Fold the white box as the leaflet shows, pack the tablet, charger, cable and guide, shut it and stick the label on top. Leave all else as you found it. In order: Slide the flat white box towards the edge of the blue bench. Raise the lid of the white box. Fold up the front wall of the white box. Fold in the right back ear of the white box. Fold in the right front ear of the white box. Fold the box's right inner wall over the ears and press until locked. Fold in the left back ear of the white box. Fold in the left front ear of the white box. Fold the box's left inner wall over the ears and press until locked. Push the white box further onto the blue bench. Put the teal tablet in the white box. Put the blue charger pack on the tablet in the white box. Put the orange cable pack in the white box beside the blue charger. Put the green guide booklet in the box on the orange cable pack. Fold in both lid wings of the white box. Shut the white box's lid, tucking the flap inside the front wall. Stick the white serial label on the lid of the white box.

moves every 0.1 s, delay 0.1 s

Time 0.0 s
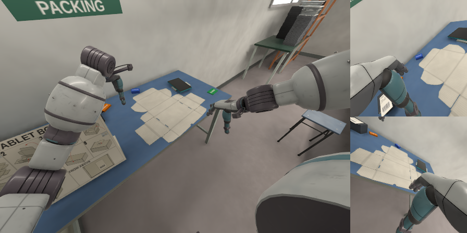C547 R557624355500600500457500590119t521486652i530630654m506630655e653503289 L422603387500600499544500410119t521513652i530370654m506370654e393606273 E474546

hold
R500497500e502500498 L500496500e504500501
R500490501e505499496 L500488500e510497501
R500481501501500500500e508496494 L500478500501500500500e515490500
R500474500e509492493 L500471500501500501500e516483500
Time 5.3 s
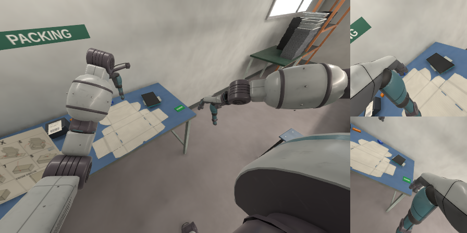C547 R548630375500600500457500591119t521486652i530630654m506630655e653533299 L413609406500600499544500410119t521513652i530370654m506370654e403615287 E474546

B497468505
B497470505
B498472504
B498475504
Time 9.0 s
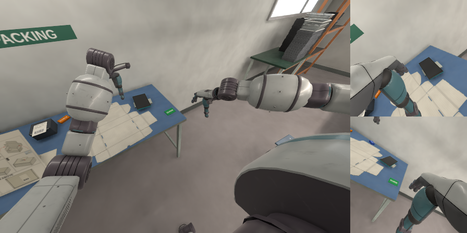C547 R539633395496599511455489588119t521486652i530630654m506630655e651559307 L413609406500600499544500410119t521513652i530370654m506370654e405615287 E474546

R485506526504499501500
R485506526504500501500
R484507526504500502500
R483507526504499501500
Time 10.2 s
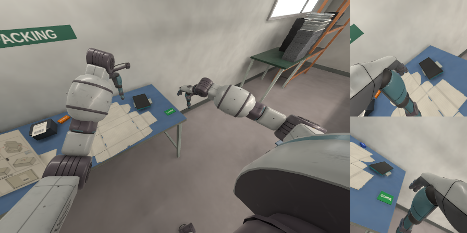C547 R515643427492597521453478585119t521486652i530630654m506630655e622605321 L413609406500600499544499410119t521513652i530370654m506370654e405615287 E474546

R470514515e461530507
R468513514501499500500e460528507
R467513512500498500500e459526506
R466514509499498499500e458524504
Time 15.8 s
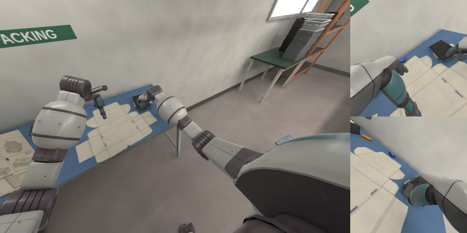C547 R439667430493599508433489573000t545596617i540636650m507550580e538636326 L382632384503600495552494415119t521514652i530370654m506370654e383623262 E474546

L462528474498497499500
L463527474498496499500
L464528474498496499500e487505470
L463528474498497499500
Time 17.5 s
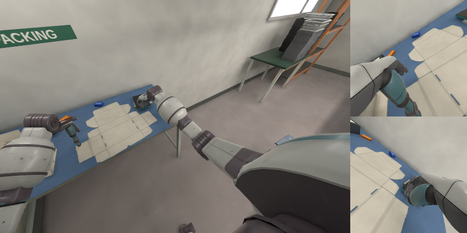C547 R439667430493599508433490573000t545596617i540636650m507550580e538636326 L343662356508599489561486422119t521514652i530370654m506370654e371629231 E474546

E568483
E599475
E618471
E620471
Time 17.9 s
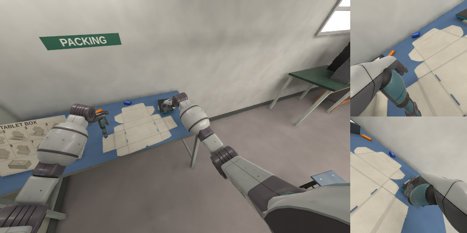C542 R499668438495599509457490590000t545596617i540636650m507550580e564638310 L386663395505599487536486408119t521514652i530370654m506370654e376631267 E491542

E604475
E572482
hold
hold
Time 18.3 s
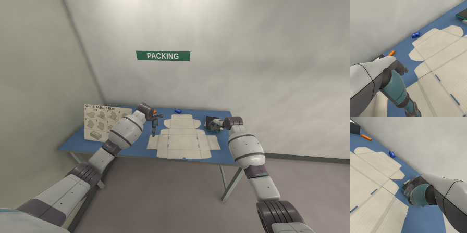C537 R584670419500599510497490599000t545596617i540636650m507550580e591640275 L463666426499599486495486401119t521514652i530370654m506370654e402633313 E515536

hold
hold
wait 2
R500501500 L500501500
R499507500 L500508500
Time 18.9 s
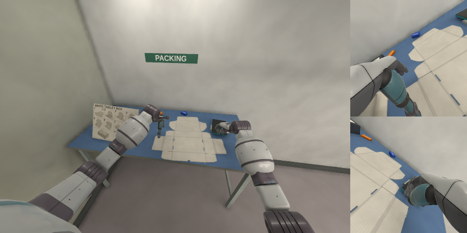C536 R590671416500599510501490599000t545596617i540636650m507550580e592640272 L469666427499599486492486401119t521514652i530370654m506370654e405633316 E517536

R498516500 L500516500
R497529500 L500527500
R496535501 L499533501
R497534500 L499533500
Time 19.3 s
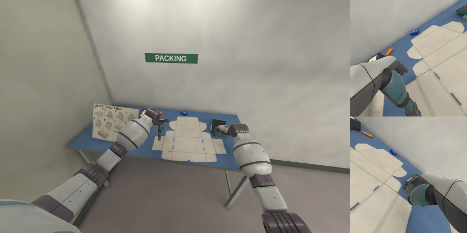C536 R589680416500599510501490599000t545596617i540636650m507550580e591641272 L469674427499599486492486401119t521514652i530370654m506370654e405635314 E517536

R498527500 L500527500
R499520500 L500519500
R500517500 L500515500
R500512500 L500511500
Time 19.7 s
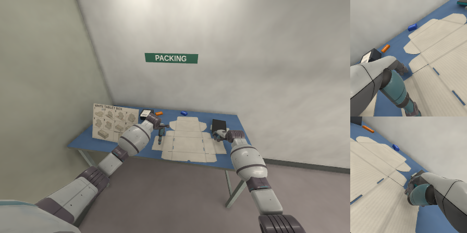C536 R588691416500599510501490599000t545596617i540636650m507550580e588643270 L469685427499599486492486401119t521514652i530370654m506370654e407638312 E517536

R500509500 L500508500
R500505500 L500508499
R500504500 L500508499
Lm500498501
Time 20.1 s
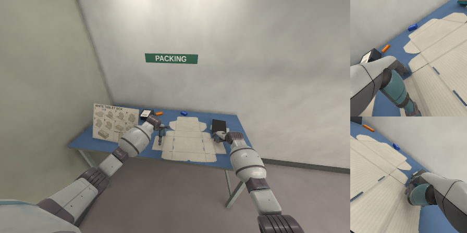C536 R588693416500599511501489599000t545596617i540637649m507550580e587644271 L469687428499599488492488401119t521514652i530370654m506371654e407639312 E517536

hold
Ri500497501
hold
L500507500m500498501
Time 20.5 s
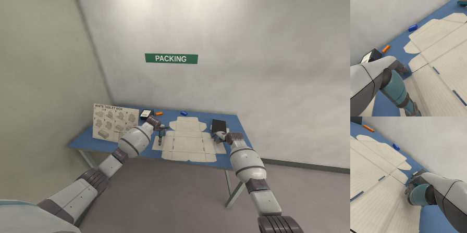C536 R588694416500599512501488599000t545596617i540638649m507550580e587644271 L469687428498599489492489401119t521514652i530370654m506371654e407639311 E517536

R501502500i500496501 L500506499m501497501
R501502498 L499506497
R501502495i500495502 L498506494
R500501492 L498505491
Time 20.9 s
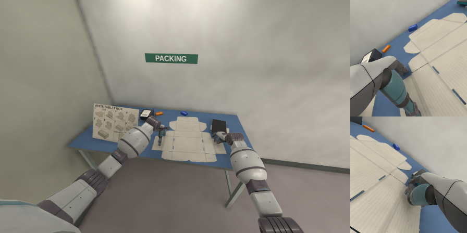C536 R588694415500599512501488599000t545596617i540639648m507550580e587645270 L469686427498599490492490401119t521514652i530370654m506368654e406639310 E517536

R500501487 L497505487e492499496
R499501482499501500500i500491503 L496504484m499505501
R497501477 L496504481496501500500m499510502
R496501474498501499500i499491503 L496504480m499512502
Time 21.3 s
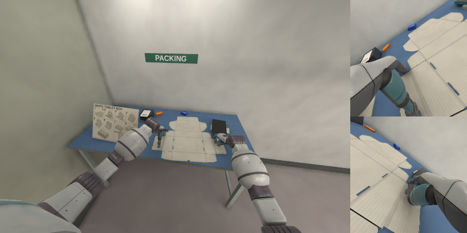C536 R588694409500599512502488599000t545596617i541639648m507550580e588648264 L468687421498599489492489401119t521514652i530370653m506361653e402640307 E517536

R496501474498501499500i499491504 L496504480496502500500m500512502
R496502475498502500500i499491504 L496504480m500512502
R495502475i499491503 L496505480496501500500m500513503
R495502474499501500500 L496504480496501500500m499516503
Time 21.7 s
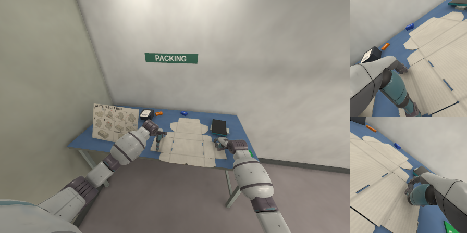C536 R586693399500599512504488599000t545596617i540638649m507550580e589653254 L466686414498599489489489401119t521514652i530370653m506362653e397641302 E517536

R496502474499501500500i500490503 L496504479496501500500m499517503
R496503474498501500500 L496505479497501500500m500519503
R495502475498501500500 L495505480497501500500m500520503
R495502475498502499500 L495505480496501500500m500520503
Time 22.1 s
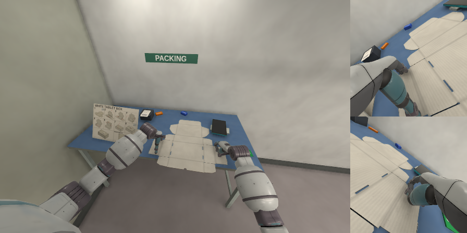C536 R584693388500599512506488599000t545596617i540636649m507550580e589657244 L465686407498599490487490401119t521514652i530370653m506364653e392642297 E517536

R495502475 L496505480496501500500
R496503477498501500500 L496505481496501500500m500519503
R497503481 L497505484496501500500m500519502
R498502487 L498505487m500519502
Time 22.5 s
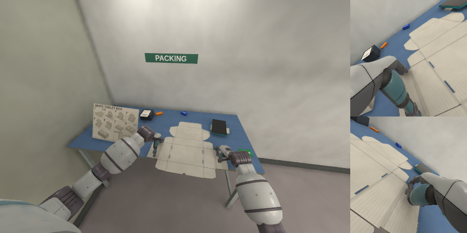C536 R582693379501599512509488599000t545596617i540636649m507550580e588660235 L463686400498599490484489402119t521514652i530370653m506368654e388642292 E517536

R499502493i499492503 Lm500519502
hold
R500503498
hold
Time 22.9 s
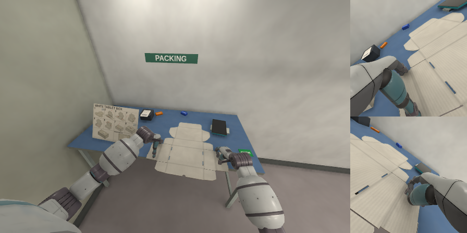C536 R582693377501599512509488599000t545596617i540636650m507550580e588661232 L463686399498599489484489402119t521514652i530370653m505371655e386642291 E517536

hold
L499505493
Ri499491503 L499505491m501516501
L499505490
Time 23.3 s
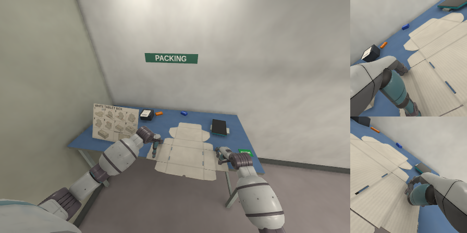C536 R582693377501599512509488599000t545596617i540636650m507550580e588661232 L463686398498599489484489402119t521514652i530370653m505371655e386642290 E517536

L498504491
L499504493m501514502
L499504495m500513502
Lm500512502
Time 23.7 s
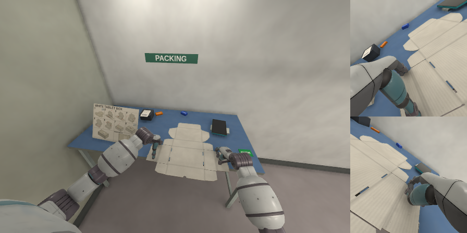C536 R582693377501599512509488599000t545596617i540636650m507550580e589661232 L462686396498599489484489402119t521514652i530370653m506372655e385642289 E517536

hold
Lm500512501
Lm500511501
R500502499 L500503497
R499496498 L500498498m500510501
R496490495 L499491500498499499500
R488483489500500500500 L499484510500497496500m501506501
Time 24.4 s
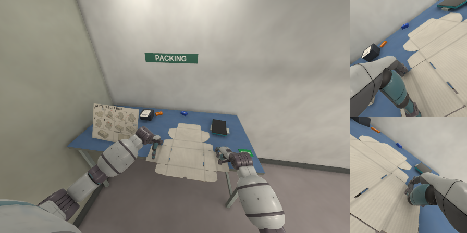C536 R581692376501599511509489599000t545596617i539632651m507550580e589660231 L462685395498599488484488402119t521514652i530370653m506378655e385642289 E517536

R479481482501499500500i501499500 L499481521502494492500m500496500
R470487473502498500500i501506498 L499488529504492489500m500490499
R463494467503498499500i501508497 L499496535506491487500m500490499
R460496465503497500500 L500499539507490486500m500494499e514508502
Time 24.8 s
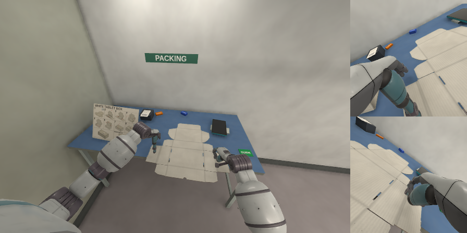C536 R571685367501599514507486599000t545596617i540632651m507550580e587662226 L463679406512599493492494401119t521514652i530370653m506374655e387642291 E517536

R459496465503497500500 L499498540508489486500e516508503
R460497465503498500500 L500499540508489486500
R459500465504498500500 L500500540508489486500
R460505466505498500500 L500500540508489486500
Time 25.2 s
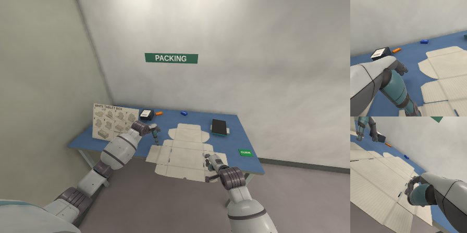C536 R554683353501598520504480598000t545596617i540636649m507550580e579667211 L464677424533594506507504400119t521514652i530370653m506370655e394645293 E517536

R460511466505499500500 L500500540508489486500
R459515467506500500500 L501500539508489486500
R460517469506500500500 L501500539508489486500
R466520474505500500500 L501500539508489486500
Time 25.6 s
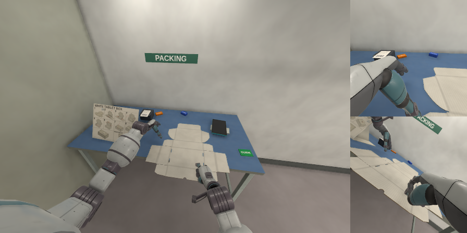C536 R536687339501596529502471596000t545596617i540636649m507550580e567669193 L465676441550584521524510403119t521514652i530370653m506370655e405648296 E517536

R474522480505500500500e490496471 L502500539508489486500
R484525489504500500500e508496484 L504502537509490486500
R494526498503499500500 L505503533509491488500
R499526503503499501500 L507504523508493491500
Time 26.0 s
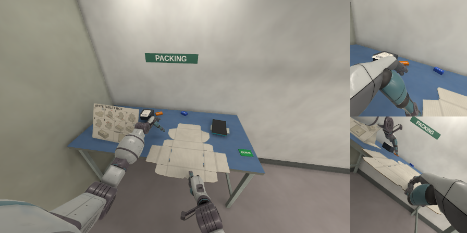C536 R526696333502594535502465594000t545596617i540636649m507550580e561668180 L467675458562569538540514409119t521514652i530370653m506370655e417649301 E517536

R501524505503500501500 L508504514506496494500
R501522504502500500500 L509505505504498497500
R501518505502500500500 L513505500503500497500
R501513504502500500500 L523508495503502495500
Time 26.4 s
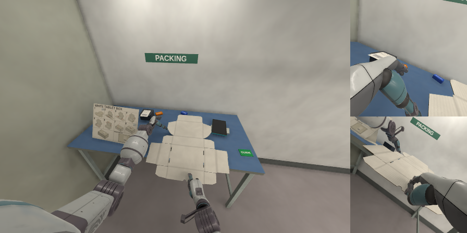C536 R527705334501592539502461592000t545596617i540636649m507550580e560668179 L471676464565560546545517412119t521514652i530370653m506370655e425649304 E517536

R500507502 L533509494504503492500
R500500501 L536504493505504491500
R500495500 L534497493506504490500
R500486501 L527490493505503489500
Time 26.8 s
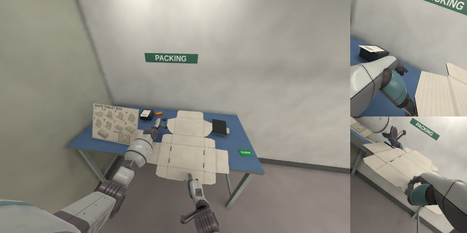C536 R527707335501591541502459591000t545596617i540636649m507550580e559668179 L484677461574549546543518411119t521514652i530370653m506370655e427651303 E517536

R499478503i499501500 L521487493505502489500
R497472512 L515487494504502491500
R495472521e506505528 L509491496503501494500
R492476534e517505546 L503495498
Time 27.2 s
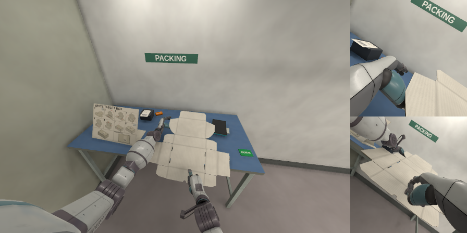C536 R526697339501591541502459591000t545596617i540637649m507550580e560668182 L493672459581535546543517411119t521514652i530370653m506370655e425650303 E517536

R491483544499500500500i501499500e516504556 L501499499500501499500
R491490546e515501558
R491496541499500501500e513498551
R494504529e514497537 L500502499
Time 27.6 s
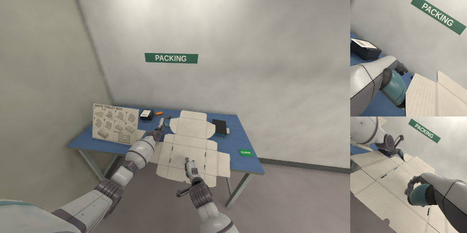C536 R522691357501592540502460592000t545596617i540636649m507550580e566670203 L494671458582534546543517411119t521514652i530370653m506370655e424650303 E517536

R497510517e515496524
R500517508e510497510
R501518505500500500500
R501518502
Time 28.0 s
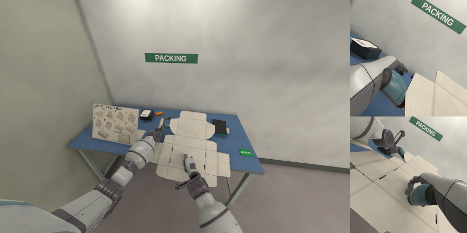C536 R521695364501592540502460592000t545596617i541636649m507550580e571669215 L494671458582534546542518411119t521514652i530370653m506370655e423650303 E517536

R500518502i499499501
R500515502 Lt501500500
hold
Ri500495502 Lt502500500
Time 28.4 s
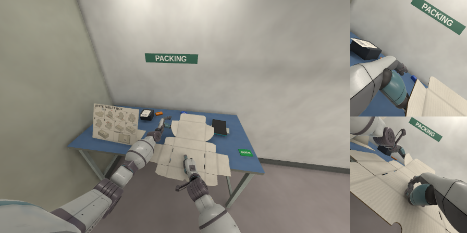C536 R521698365500591542502458591000t545596617i540640648m507550580e570669214 L494671458582533546542518411119t520513652i530370653m506370655e423649304 E517536

Ri500494503 Lt503501500
Ri500493503
Ri500492503 L501500502
R501508502i500492503 L505499502500502500500
R501509502i500491504 L508498501500505500500t504500500
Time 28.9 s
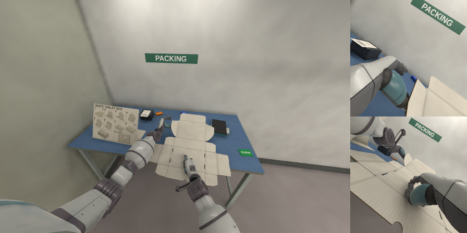C536 R521698365500590543502457590000t545596617i540640648m507550580e570669214 L494671459582533546542518411119t520514652i530370653m506370655e423649304 E517536

L511497500500508500500
R500509501i500489504 L510500500499508500500t504503499
R500510501i501490504 L510500500499508501500
Ri501489504 L510502499499508501500t504505499
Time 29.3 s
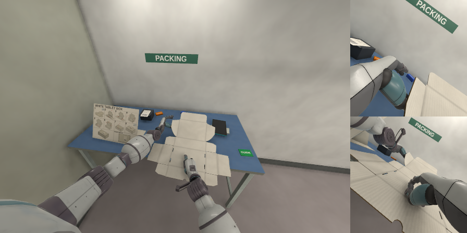C536 R522699365500590543503457590000t545596617i539640648m507550580e570669214 L498669458586533538533519408119t521511652i530370653m506370655e410637315 E517536

Rt499499501i501488504 L508501500499508501500e485457532
R501510501 L509501499499510501500t504504499e494459530
Ri501487505 L511500499499511501500e502462529
Rt499498502i501486505 L513498499499511501500t502503498e507464527
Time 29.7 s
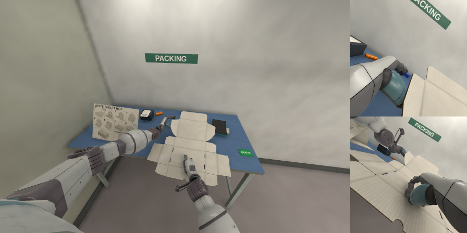C536 R521699365500590543503457590000t544597616i540640648m507550580e569669213 L501670457590533527521519404119t523514652i530370653m506370655e403617329 E517536

Ri501485505 L517497497499514502500t503502499
Ri501486505 L518491493500516503500t504502499
Ri501485505 L514480485500515506500t501501499
Rt500498502 L507474474500513508500
